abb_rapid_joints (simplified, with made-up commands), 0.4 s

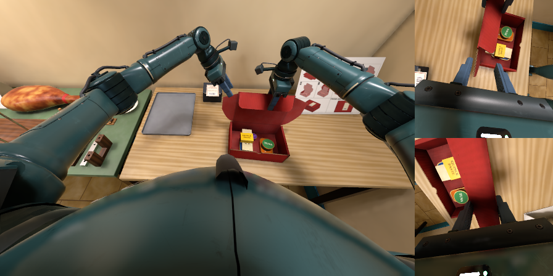R joints 78 26 -75 60 76 -92 -58, 596 -200 209, 1 0 -100, 100 0 1, 46. L joints 76 10 -66 53 94 -76 -53, 598 -22 258, 0 -58 -81, -100 -1 0, 44. Torso joints 467. Base. Head 7 55. Camera 101 9 605, 58 7 -81, 12 -99 0
T_ROB_R: MoveAbsJ [78.1,25.6,-75.4,60.0,75.9,-92.4,-57.5], v10, fine, tool0;
T_ROB_R: g_MoveTo 45.7;
T_ROB_L: MoveAbsJ [75.9,10.5,-66.4,52.8,94.5,-75.6,-53.4], v10, fine, tool0;
T_ROB_L: g_MoveTo 44.4;
Set_torso [467.4];
Set_base [0.0,0.0,0.0];
Set_head [7.0,54.6];

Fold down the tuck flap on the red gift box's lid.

T_ROB_R: MoveAbsJ [77.8,25.8,-75.4,60.4,75.6,-91.8,-57.4], v10, fine, tool0;
T_ROB_R: g_MoveTo 18.0;
T_ROB_L: MoveAbsJ [75.9,10.4,-66.4,52.6,94.5,-75.6,-53.5], v10, fine, tool0;
